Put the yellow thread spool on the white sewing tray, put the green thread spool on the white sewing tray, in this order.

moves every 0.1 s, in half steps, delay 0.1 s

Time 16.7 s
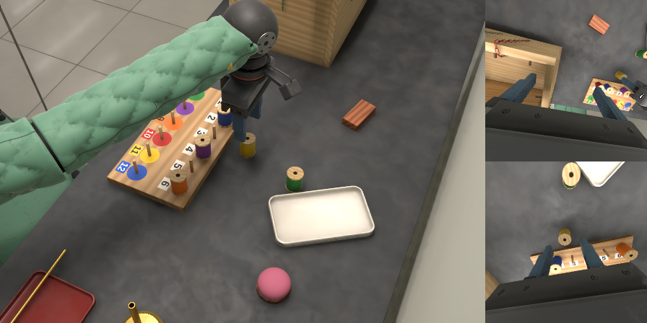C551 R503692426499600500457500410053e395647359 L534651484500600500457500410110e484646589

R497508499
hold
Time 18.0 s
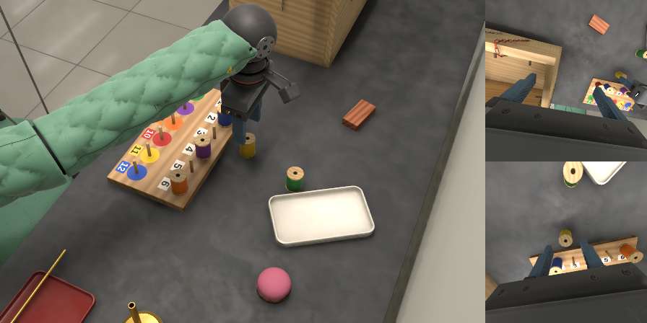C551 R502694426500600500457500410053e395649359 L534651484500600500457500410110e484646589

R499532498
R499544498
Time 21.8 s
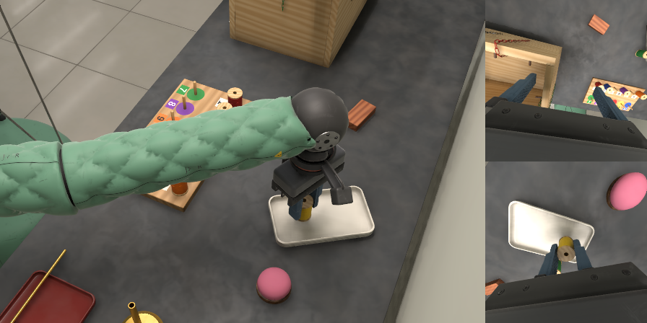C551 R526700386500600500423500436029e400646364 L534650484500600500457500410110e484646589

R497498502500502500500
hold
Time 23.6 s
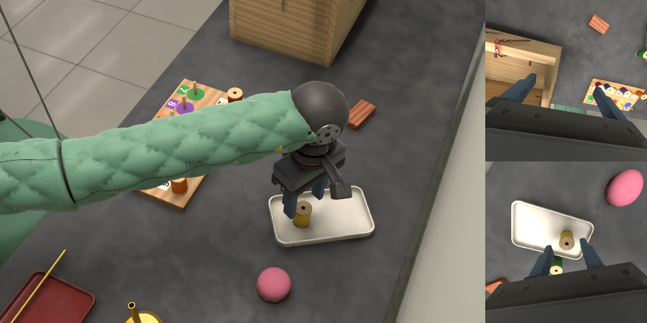C551 R525696388500600500420500440052e400646364 L534650484500600500457500410110e484646589

R489484572500560500500
R490502564500554500500
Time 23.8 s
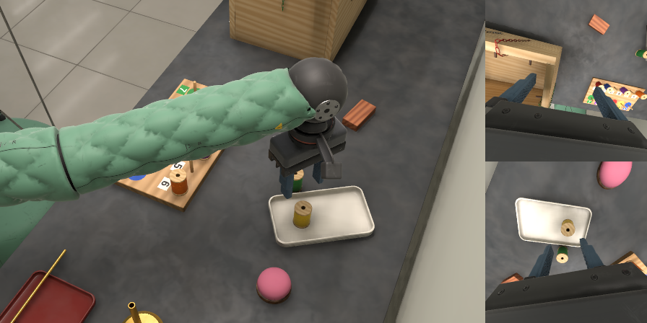C551 R524691397500600500408500461052e401645365 L534650485500600500457500410110e484646589

R493508546500540500500
R494510525502522499500
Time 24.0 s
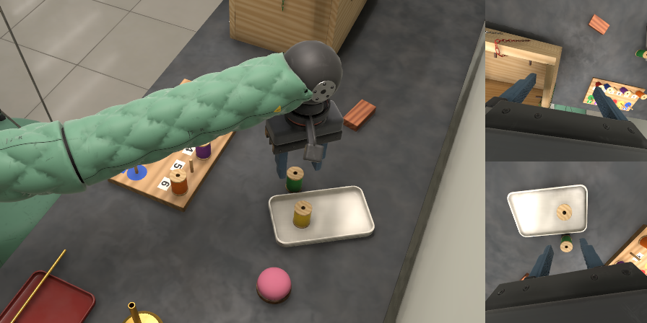C551 R524691402500600499403500476052e402646366 L534651485500600500457500410110e484646589

R496510509
hold
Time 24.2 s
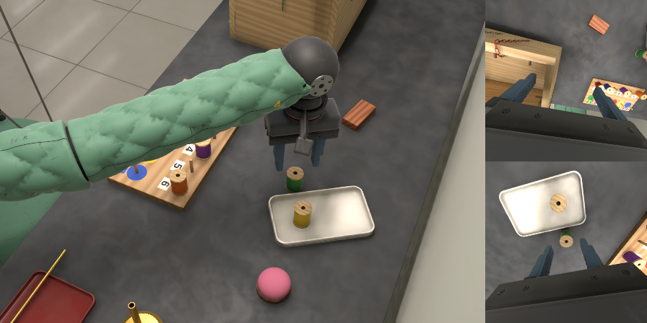C551 R523693405500600500401500486052e402648367 L534651484500600500457500410110e484646589

L497496499
hold
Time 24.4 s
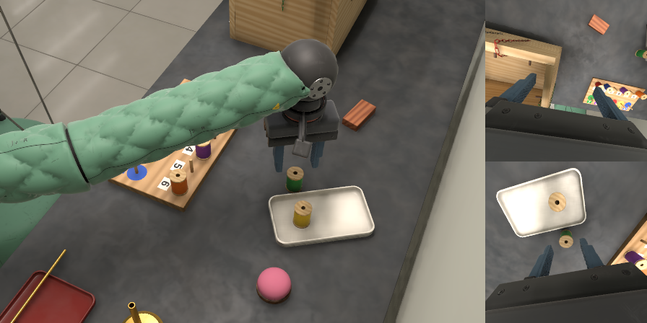C551 R523694405500600500401500485052e402648367 L534650484500600500457500410110e484646589

hold
R497516499
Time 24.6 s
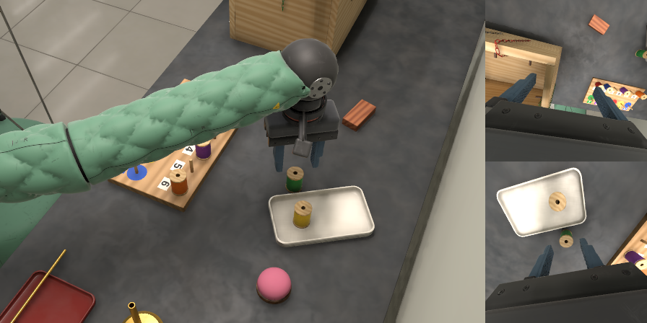C551 R524694405500600500401500485052e402648367 L534650484500600500457500410110e484646589

R497536502
R497544502e511522519
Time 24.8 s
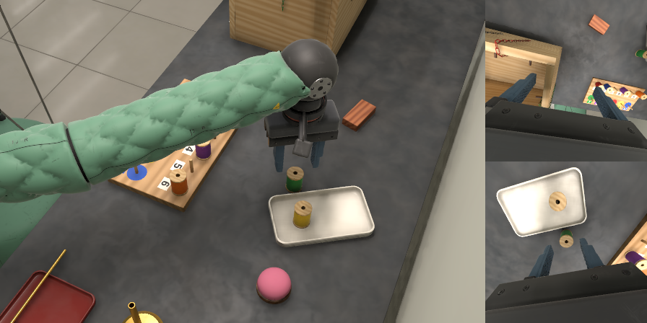C551 R524695405500600500401500485052e402649367 L534650485500600500457500410110e484646589

R497540499e510518517
R497532499500500500500
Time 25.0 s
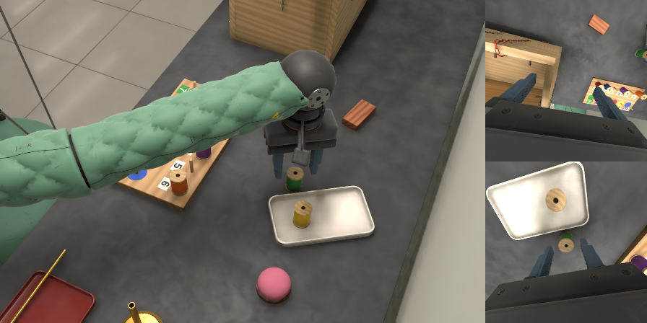C551 R524702406500600500401500485052e402651368 L534651484500600500457500410110e484646589

R497522499 L496496500
R497508499
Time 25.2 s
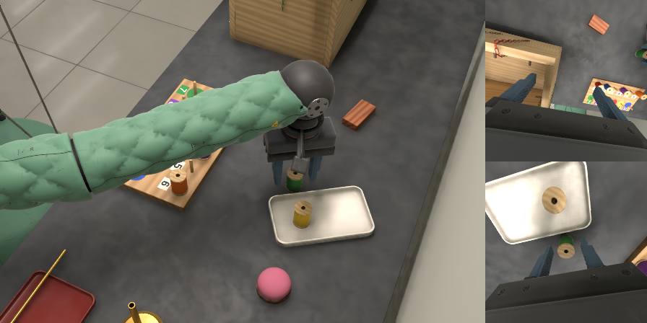C551 R523705406500600500401500485052e402652368 L534651484500600500457500410110e484646589

hold
hold
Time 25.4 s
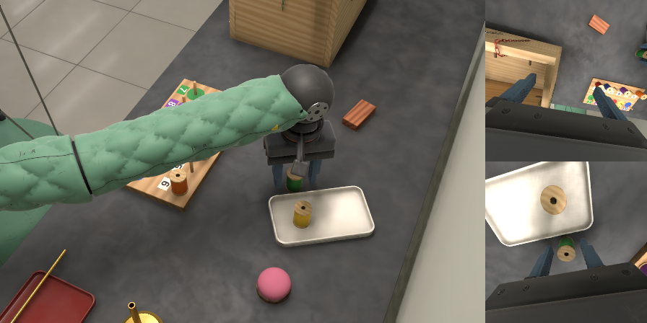C551 R524706406500600500401500485052e402653368 L534650484500600500457500410110e484646589

R497496499500500500468
hold
hold
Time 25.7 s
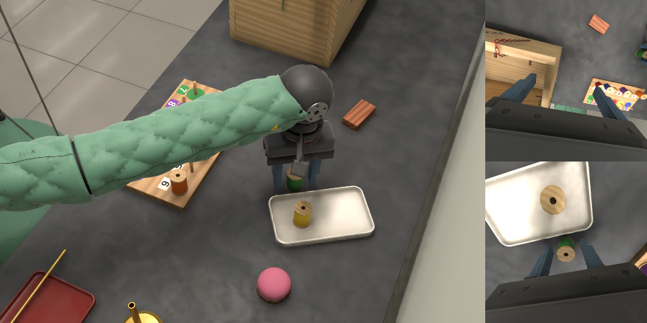C551 R523706406500600500401500485052e402653368 L534650484500600500457500410110e484646589

hold
hold
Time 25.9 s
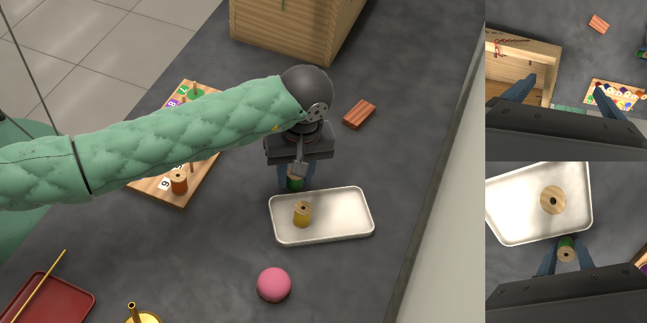C551 R523706406500600500401500485029e402653368 L534651484500600500457500410110e484646589

hold
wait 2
R498476501
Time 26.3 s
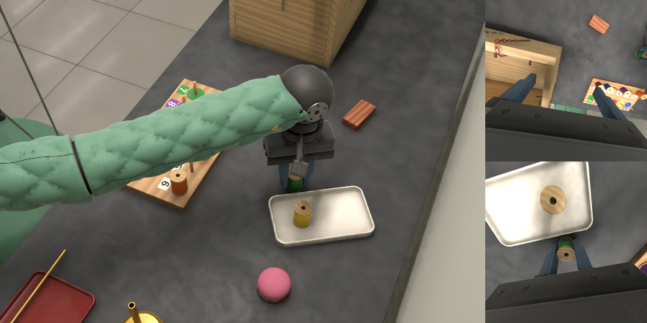C551 R523706406500600500401500485029e402653368 L534650484500600500457500410110e484646589

R498452501
R501434497
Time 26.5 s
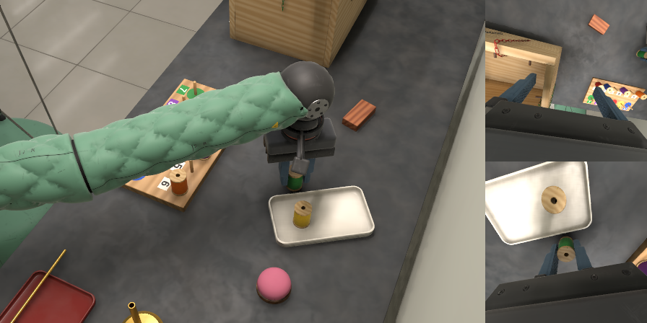C551 R524703406500600500401500485029e402652368 L534651484500600500457500410110e484646589

R505430490
R529440471e533466532
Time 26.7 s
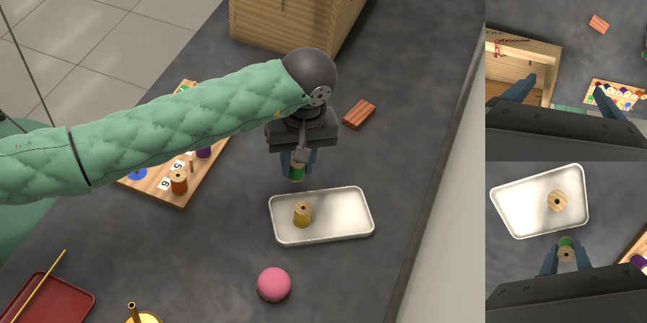C551 R524696405500600500401500485029e402650368 L534650484500600500457500410110e484646589

R555462451e547462551
R566484439
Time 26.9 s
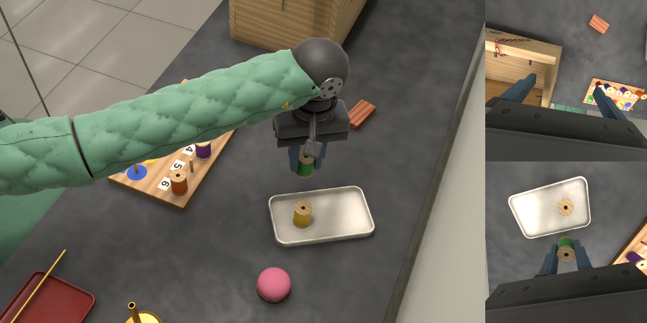C551 R530690400499600500401499485029e407643371 L534650485500600500457500410110e484646589

R565502438
R547530451 L497496499
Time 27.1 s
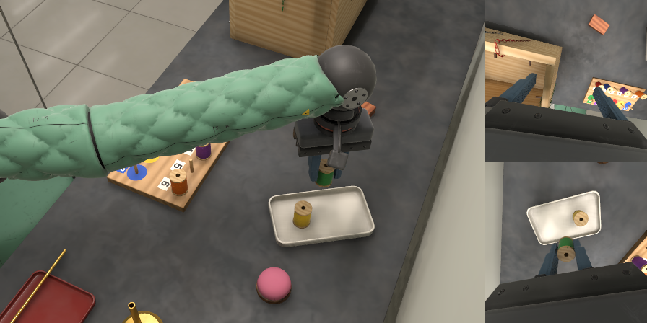C551 R538690393499600501401499485029e412641378 L534651484500600500457500410110e484646589

R525546471
R508546486
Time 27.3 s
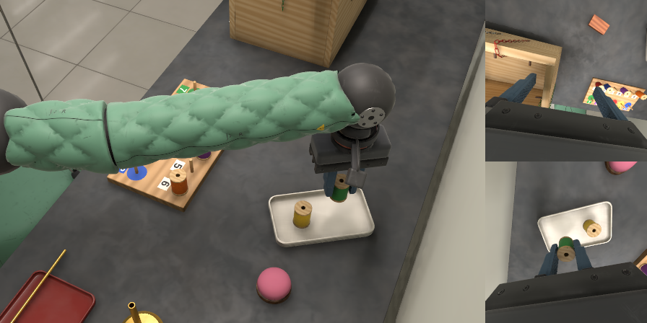C551 R541695389499600500401499485029e414642382 L534651484500600500457500410110e484646589

R500532496
R497516499
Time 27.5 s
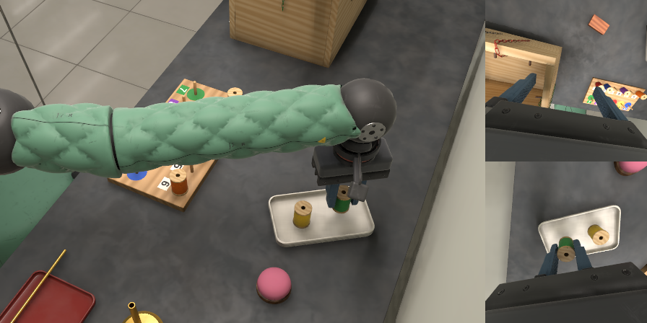C551 R542700389500600500401500485029e414644382 L534650484500600500457500410110e484646589

R496502500
hold
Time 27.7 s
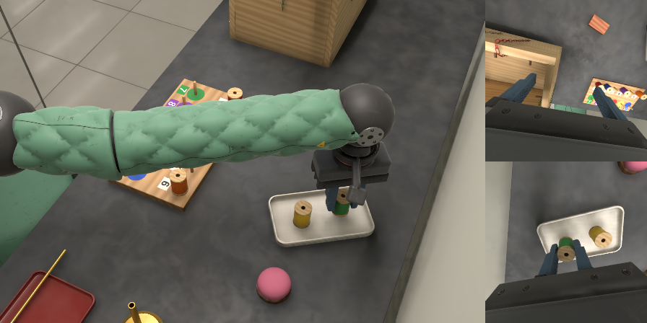C551 R542700389500600500401500485029e414644383 L534650485500600500457500410110e484646589

L496496498
R497500499
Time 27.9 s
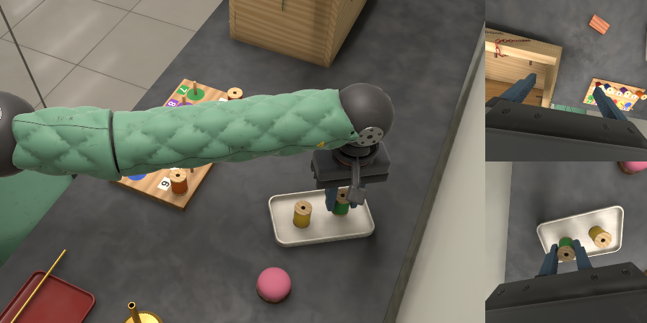C551 R542700389500600500401500485029e414644382 L534650485500600500457500410110e484646589

R498512501
R497522502
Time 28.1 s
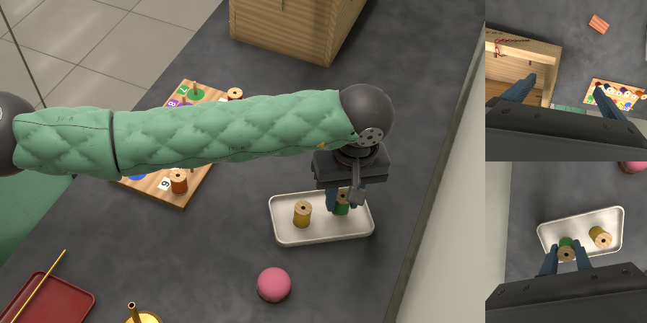C551 R542701389500600500401500485029e414645382 L534650484500600500457500410110e484646589

R496522500
R496514498
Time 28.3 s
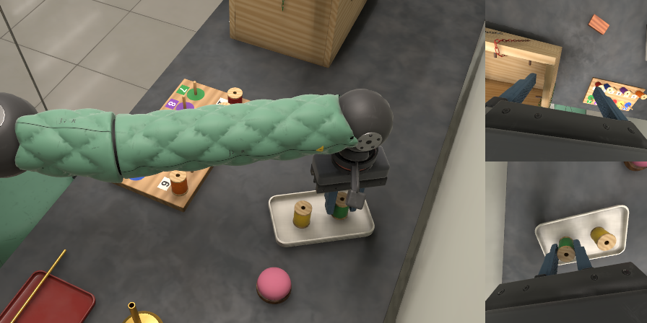C551 R542704389500600500401500485029e414646383 L534650484500600500457500410110e484646589

L497496499
R496498500
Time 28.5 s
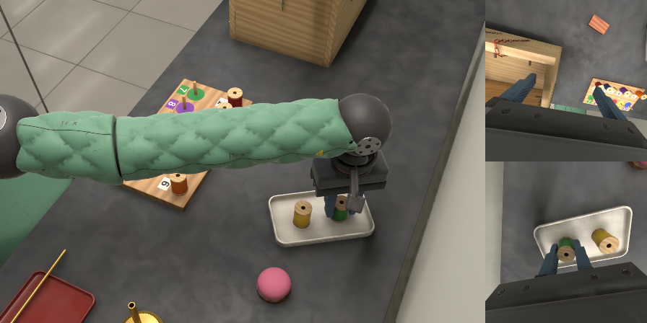C551 R542705389500600500401500485029e414647383 L534650484500600500457500410110e484646589

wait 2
R496500500500500500523
hold
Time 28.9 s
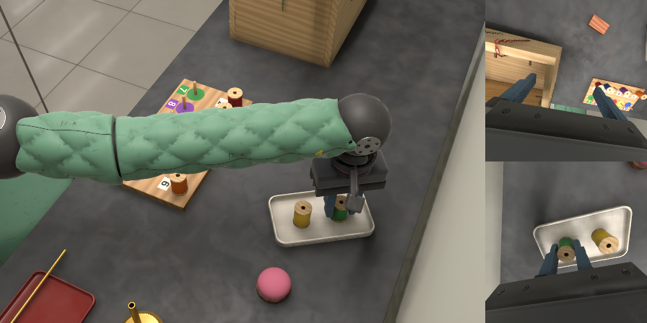C551 R542705389500600500401500485029e414647383 L534650484500600500457500410110e484646589

hold
R497496499
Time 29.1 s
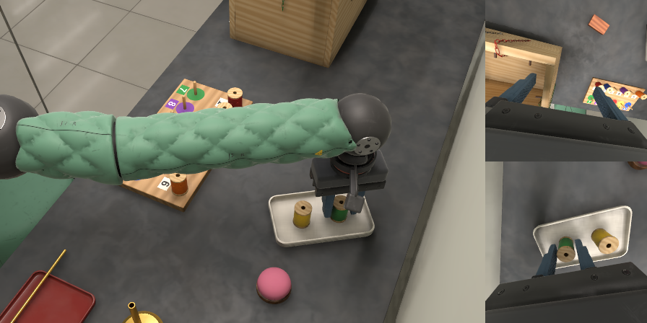C551 R542706389500600500401500485052e414647383 L534651484500600500457500410110e484646589

R497488499
R496460500e518476522
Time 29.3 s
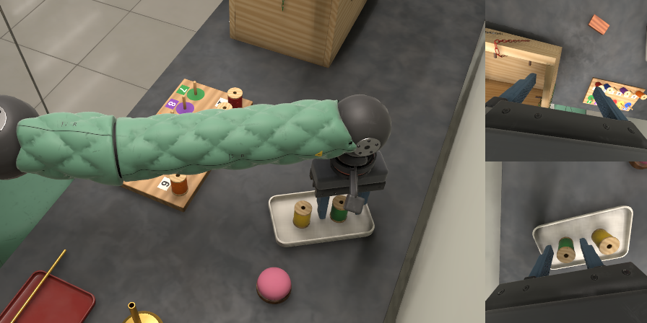C551 R542706389500600500401500485052e414647383 L534651484500600500457500410110e484646589

R495430499500500500540
R490406495500500500540
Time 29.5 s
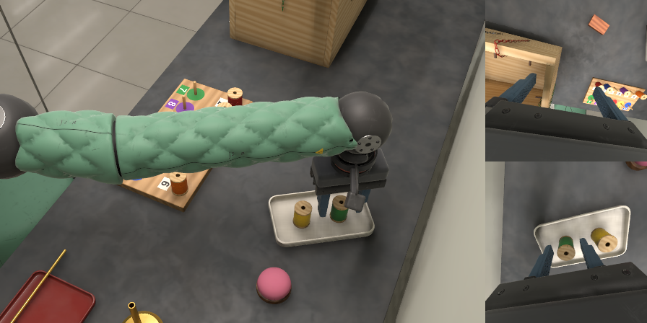C551 R542703389500600500401500485052e414645382 L534651484500600500457500410110e484646589

R480400491502500499537
R464398479
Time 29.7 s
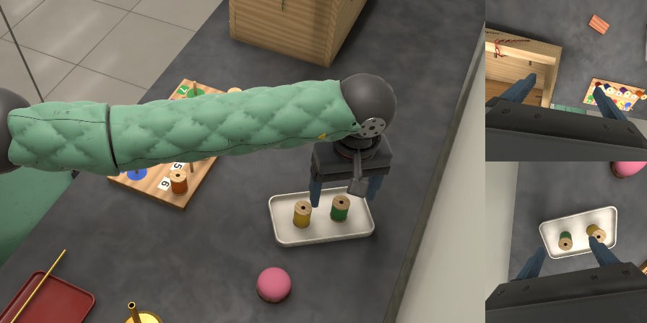C551 R541690388500600500401500485103e412638378 L534650484500600500457500410110e484646589

R454414474
R469448484
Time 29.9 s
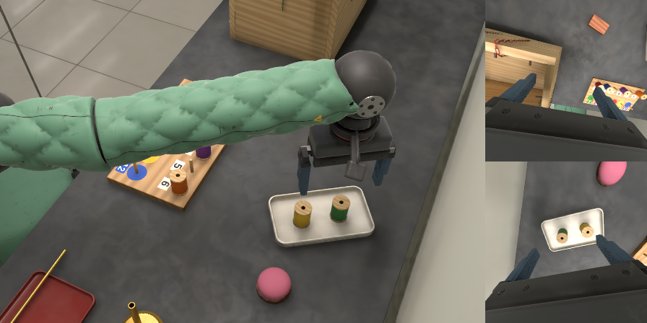C551 R538682387500600500401500485110e410637375 L534650484500600500457500410110e484646589

R488480496e513490513
hold
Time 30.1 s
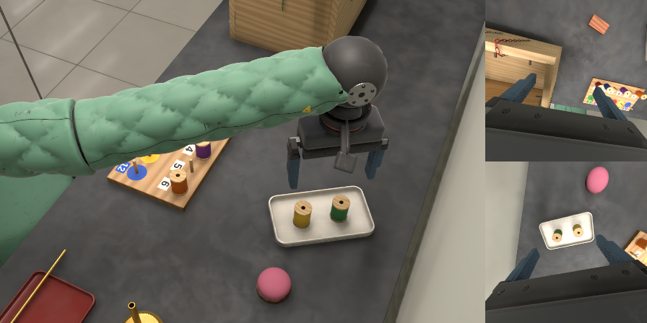C551 R534675384501600500401501485110e408635371 L534650484500600500457500410110e484646589

R497498499 L497498499
hold
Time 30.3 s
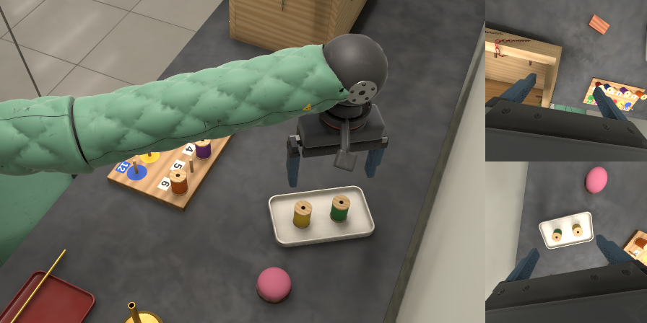C551 R534675385500600500401500485110e408634371 L534651485500600500457500410110e484646589

hold
hold
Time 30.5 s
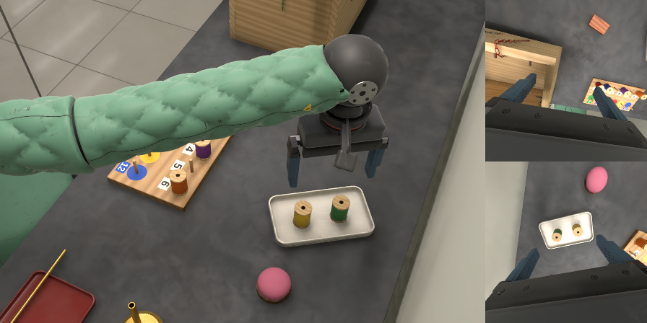C551 R534675385500600500401500485110e408634371 L534651484500600500457500410110e484646589

hold
R498498501
